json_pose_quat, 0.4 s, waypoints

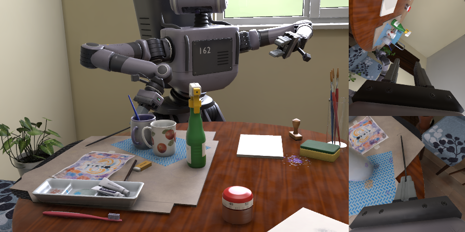R 345 -495 38, 12 -65 -75, -98 -18 0, 3. L 455 64 258, 31 -95 -3, 43 11 90, 40. Camera 1504 -1045 425, -82 50 -28, 53 85 -3
{"right": {"position": [0.345, -0.495, 0.038], "rotation": [0.228, 0.717, -0.600, 0.271], "gripper": 0.003}, "left": {"position": [0.455, 0.064, 0.258], "rotation": [0.693, 0.666, 0.271, -0.047], "gripper": 0.040}}

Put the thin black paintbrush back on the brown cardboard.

{"right": {"position": [0.345, -0.493, 0.020], "rotation": [0.232, 0.714, -0.599, 0.277], "gripper": 0.014}, "left": {"position": [0.455, 0.063, 0.257], "rotation": [0.693, 0.668, 0.267, -0.047]}}
